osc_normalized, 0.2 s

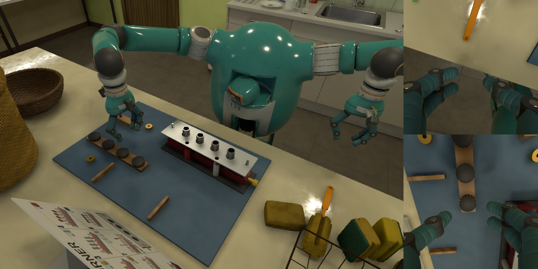R 474 -328 152, -3 1 -100, -96 26 3, 46, tips 0 -34 146, 12 29 147, -12 30 147. L 319 314 190, 0 0 -100, 3 -100 0, 32, tips 0 25 145, 12 -24 147, -12 -24 147. Base. Camera 970 66 683, -71 -21 -67, -31 95 2

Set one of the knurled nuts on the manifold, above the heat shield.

[0.094, -0.264, -0.041, -0.001, -0.006, 0.016, 0.45, 0.000, 0.012, -0.012, 0.000, -0.045, -0.013, 0.000, -0.041, -0.012, 0.000, 0.000, 0.000, 0.000, 0.000, 0.000, 0.49, 0.000, 0.000, 0.000, 0.000, 0.000, 0.000, 0.000, 0.000, 0.000, 0.000, 0.000, 0.000]
